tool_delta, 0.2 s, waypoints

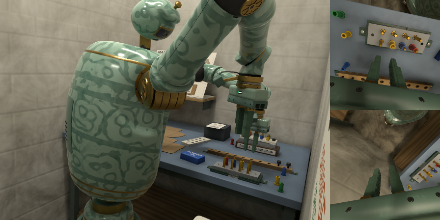R 226 173 698, -1 100 0, -34 0 94, 19. L 342 299 944, 0 100 0, -83 -1 56, 20. Base. Camera 1203, 1 18 98, 100 -7 0

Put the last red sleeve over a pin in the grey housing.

R500500500 L500500500500500500500 B518515483
